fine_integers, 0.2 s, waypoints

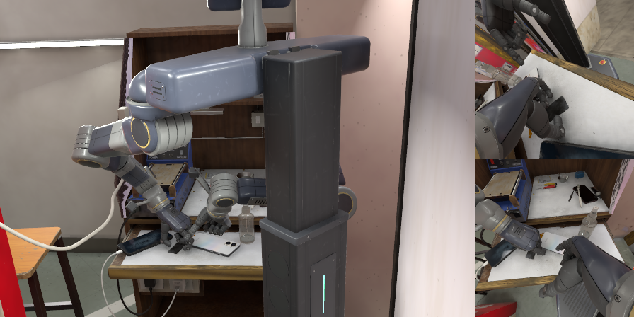R 270 27 855, 45 42 -79, 41 -88 -24, 64, tips 15 -7 124, 15 100 125, 6 44 74, -10 40 67, -21 39 60. L 388 31 752, 0 0 -100, 92 39 0, 27, tips 16 -18 107, 16 -76 108, 6 -44 75, -10 -40 66, -21 -39 59. Camera -769 680 1524, 74 -58 -35, -63 -78 -5
27002,2659,85466,-26327,-4678,-7696,6385,1520,-665,12433,1493,10044,12531,594,4396,7399,-1019,3978,6655,-2131,3892,5972,38832,3139,75191,-17279,-26237,-36,2738,1621,-1762,10651,1606,-7613,10788,597,-4386,7451,-990,-3990,6642,-2089,-3887,5931

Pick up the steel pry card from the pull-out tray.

26969,2701,85538,-26266,-4716,-7667,6425,1511,-722,12401,1467,10130,12489,595,4395,7389,-1038,3994,6700,-2107,3852,6006,38879,3194,74590,-17381,-26158,0,2754,1611,-1744,10649,1569,-7624,10788,598,-4387,7461,-998,-3998,6662,-2131,-3886,5994
